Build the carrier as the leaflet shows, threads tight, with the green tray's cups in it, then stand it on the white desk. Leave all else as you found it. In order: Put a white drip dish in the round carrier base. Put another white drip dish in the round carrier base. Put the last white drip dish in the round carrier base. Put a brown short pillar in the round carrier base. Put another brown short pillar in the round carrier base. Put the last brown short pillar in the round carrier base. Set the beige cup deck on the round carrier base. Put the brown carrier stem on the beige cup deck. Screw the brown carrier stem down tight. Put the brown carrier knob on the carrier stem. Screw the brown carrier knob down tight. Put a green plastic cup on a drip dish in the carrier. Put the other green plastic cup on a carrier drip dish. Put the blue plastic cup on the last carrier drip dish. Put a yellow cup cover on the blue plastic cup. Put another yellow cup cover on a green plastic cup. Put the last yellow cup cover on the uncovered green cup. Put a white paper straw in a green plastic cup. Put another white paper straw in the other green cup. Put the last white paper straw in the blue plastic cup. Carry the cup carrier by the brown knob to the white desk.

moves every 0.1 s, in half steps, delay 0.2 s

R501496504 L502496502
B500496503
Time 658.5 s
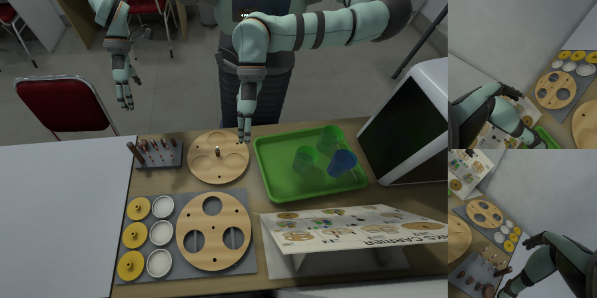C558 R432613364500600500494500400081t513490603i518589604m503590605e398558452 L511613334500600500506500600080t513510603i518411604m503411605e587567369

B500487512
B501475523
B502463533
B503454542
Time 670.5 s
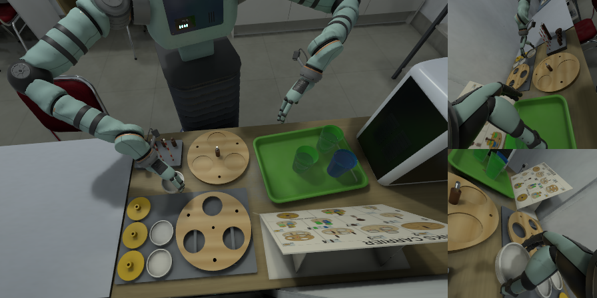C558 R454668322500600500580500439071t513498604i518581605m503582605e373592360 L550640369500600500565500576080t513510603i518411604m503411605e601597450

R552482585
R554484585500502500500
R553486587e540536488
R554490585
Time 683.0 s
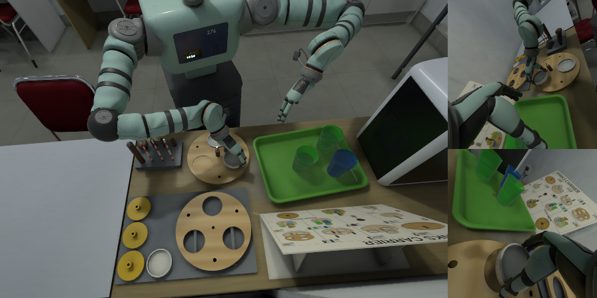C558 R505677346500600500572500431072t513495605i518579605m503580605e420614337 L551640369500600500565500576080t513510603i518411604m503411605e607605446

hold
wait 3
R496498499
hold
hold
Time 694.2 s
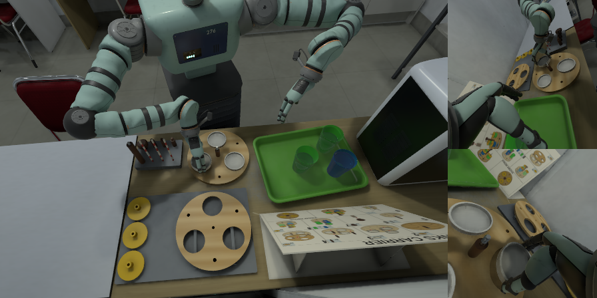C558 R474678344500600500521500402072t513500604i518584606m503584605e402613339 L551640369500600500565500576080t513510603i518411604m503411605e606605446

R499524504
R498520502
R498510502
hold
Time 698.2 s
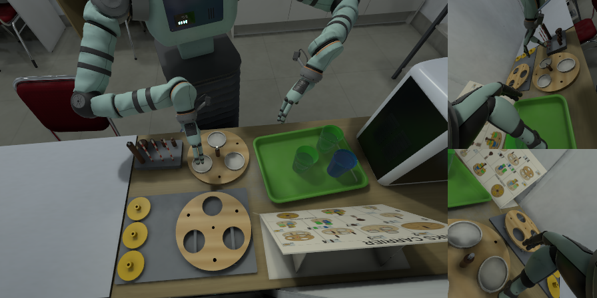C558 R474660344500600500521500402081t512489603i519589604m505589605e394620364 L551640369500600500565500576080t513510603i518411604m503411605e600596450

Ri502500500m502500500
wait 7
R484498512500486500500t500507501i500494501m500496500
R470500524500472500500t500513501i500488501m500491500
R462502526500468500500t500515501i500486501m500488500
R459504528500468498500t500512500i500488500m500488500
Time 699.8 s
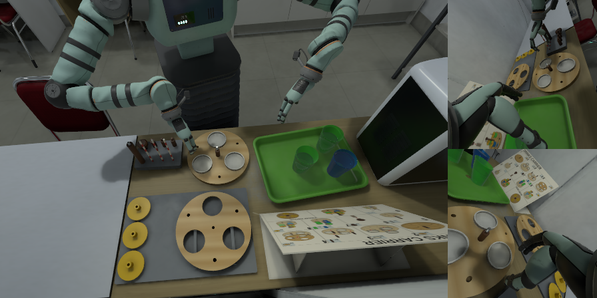C558 R462661353501600499554499416044t513512605i520567606m505569605e375610368 L551640369500600500565500576080t513510603i518411604m503411605e600596450

R463502529500466500500t500503500i500496500m500495500
R461502528500466500500m500499500
R461502528502466500500t501507499i500495499m500497499
R464500527502466500500t500501500i500499500m500499500
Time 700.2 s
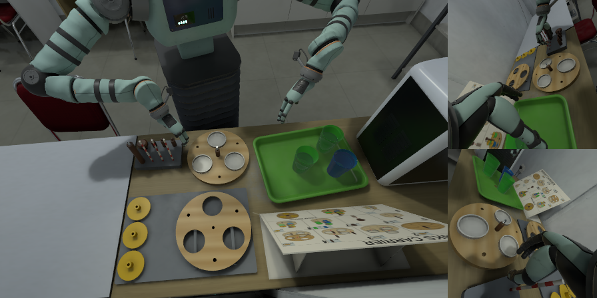C558 R454662359500600500575500433031t513518605i520560606m505561605e364600372 L551640369500600500565500576080t513510603i518411604m503411605e600596450

R466502525500468500500m500499500
R468504523500470500500
R475514516502474500500t500499500i500501500
R484522510502482500500
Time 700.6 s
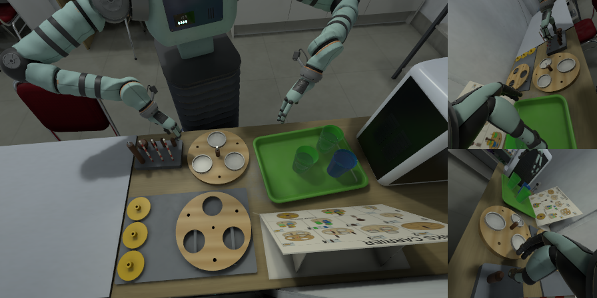C558 R447663364500600500589500454028t513519605i520559606m505560605e357591376 L551640369500600500565500576080t513510603i518411604m503411605e600596450

R493514507500492500500
R499502504
R500498502
hold
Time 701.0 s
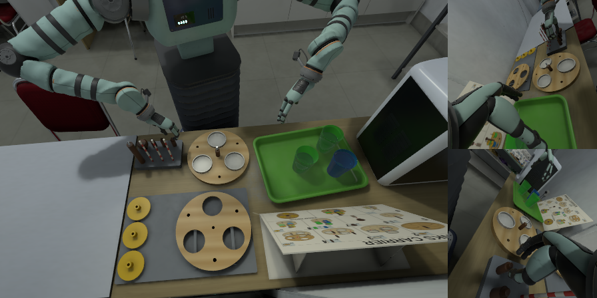C558 R445667366500600500592500462028t513519605i520560605m505560605e357590376 L551640369500600500565500576080t513510603i518411604m503411605e600596450

R500502502
R500518502
R500536502e509524497
R500542502
R498538500t500503500i500497500m500498500
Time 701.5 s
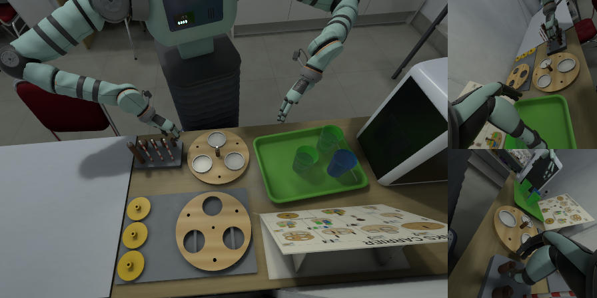C558 R445672366500600500592500461028t513519605i520560605m505560605e358593376 L551640369500600500565500576080t513510603i518411604m503411605e600596450

R500524502t500505500i500495500m500496500
R500508502t500505500i500495500m500496500
Rt500505500i500495500m500496500
Rt500504500i500495500m500496500
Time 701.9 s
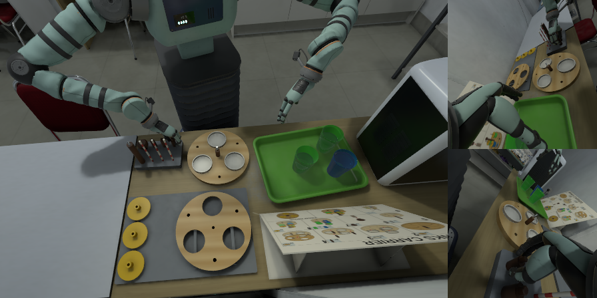C558 R445678366500600500592500461021t513523605i520555605m505557605e359597377 L551640369500600500565500576080t513510603i518411604m503411605e600596450

Rt500504500i500494500m500496500
Rt500504500i500494500m500495500
Rt500499500i500499500m500495500
Rt500502499i500497499m501500500
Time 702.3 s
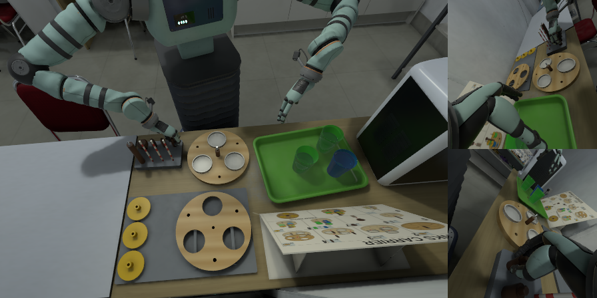C558 R445678366500600500592500461013t513526605i520550606m505552605e359597377 L551640369500600500565500576080t513510603i518411604m503411605e600596450

Rt501508498i499496498m500499499
R500494502t501511497i499495498
R500476502m500497499
R506460499500502500500
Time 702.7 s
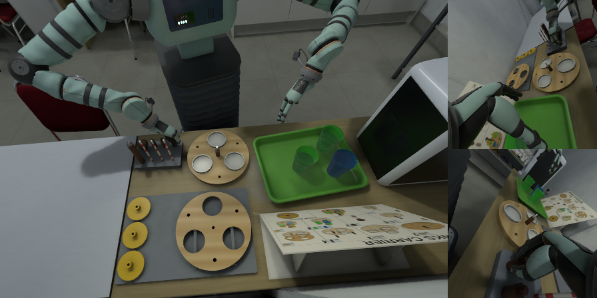C558 R445677366500600500592500461012t513526605i520549606m505552605e359597377 L551640369500600500565500576080t513510603i518411604m503411605e600596450

R531462484500506500500
R555472470500512500500i499494498m499496498
R573480457500514500500
R585486448500516500500
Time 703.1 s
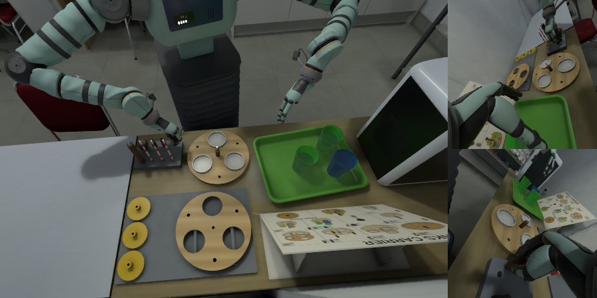C558 R451670362500600500590500457011t513527604i520550606m506552605e362597372 L550640369500600500565500576080t513510603i518411604m503411605e600596450

R586490440500516500500t501510497
R584492438498516500500t501511497i498493498m500496498
R581494435498516500500e581522458
R579494433498516500500
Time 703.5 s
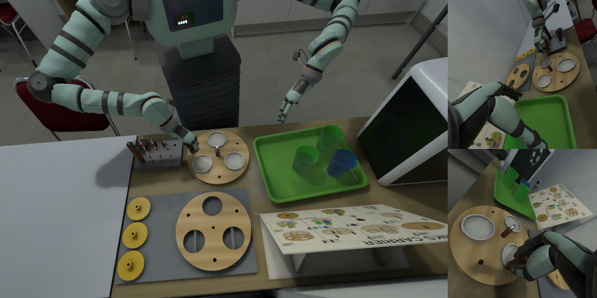C558 R467669350500600501585501448011t513527604i520549605m505551605e374603365 L551640369500600500565500576080t513510603i518411604m503411605e600596450

R575496433498516500500
R570498438498514498500
R549508457498510498500
R526516476498506500500
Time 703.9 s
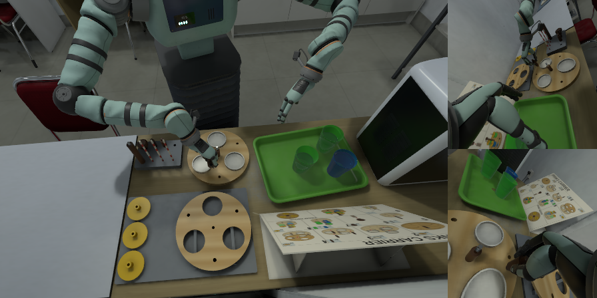C558 R487669334500600501578501437011t512527604i520549606m505551605e396608355 L551640369500600500565500576080t513510603i518411604m503411605e600596450

R510512489
hold
hold
hold
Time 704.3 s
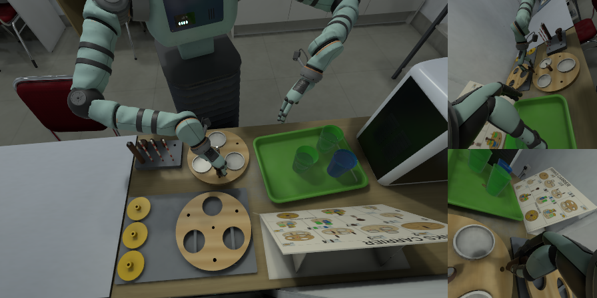C558 R491671330500600500576501435011t512527604i520549606m505551605e401610355 L551640369500600500565500576080t513510603i518411604m503411605e600596450

R498512502503500492500
R496526501506500487500
R496524501
R498514502501500496500
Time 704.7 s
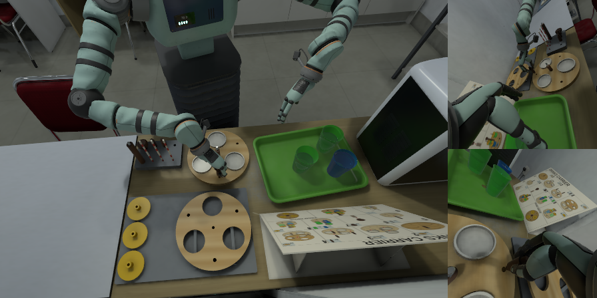C558 R491675331505600503576498435011t512527604i520549606m505551605e400612357 L551640369500600500565500576080t513510603i518411604m503411605e600596450

R498508502
hold
hold
hold
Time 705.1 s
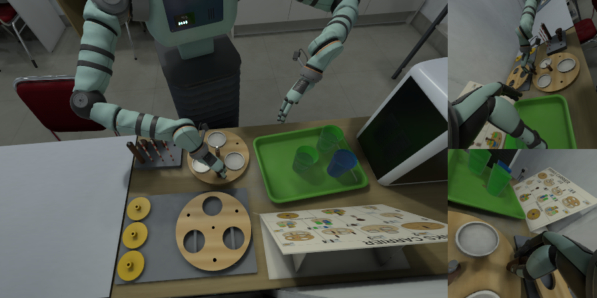C558 R490677331506600503576497435011t512527604i520549606m505551605e399614358 L551640369500600500565500576080t513510603i518411604m503411605e600596450

R498506500
R498514500t501508497i499495498m500497499
Rt500503500i500498500m500499500
Rt500499500i500501500m500501500
Rt500499500i500501500m500501500
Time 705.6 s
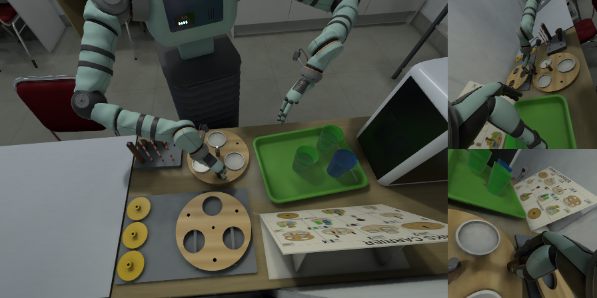C558 R490679330506600503576497435011t512527604i520549606m505551605e400615358 L551640369500600500565500576080t513510603i518411604m503411605e600596450

Rt500498500i500502500m500502500
Rt500498500i500503500m500503500
R500492502t500495500i500507500m500506500
R500470502t500494499i500508499m500506500
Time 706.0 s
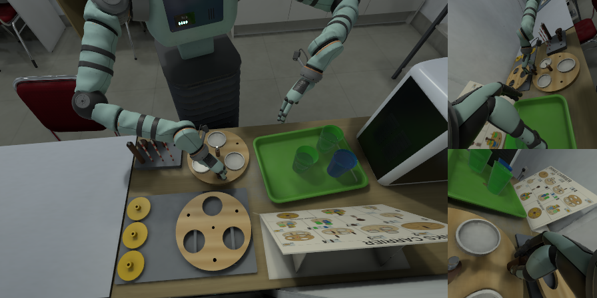C558 R490679330506600503576497435015t512525605i520552606m505553605e400615358 L551640369500600500565500576080t513510603i518411604m503411605e600596450

R495450503t500496499m500504500
R488446510t501498500
R477454519502496502500i500501500e473466490
R450468535500490502500e449466500
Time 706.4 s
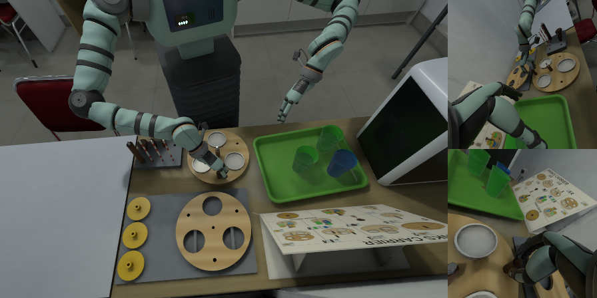C558 R490674330506600503576497435027t512520604i520559605m505559605e398612357 L551640369500600500565500576080t513510603i518411604m503411605e600596450

R425482553500486502500
R414486562500484502500
R409488563499484504500
R409488563499486504500
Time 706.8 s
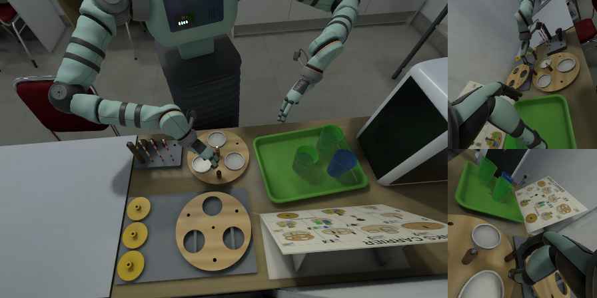C558 R480667338505600503580498440028t513519604i520560605m505560605e387606358 L551640369500600500565500576080t513510603i518411604m503411605e600596450

R409488563500486502500
R408492561500484502500
R406494558499484504500
R405498552499484504500
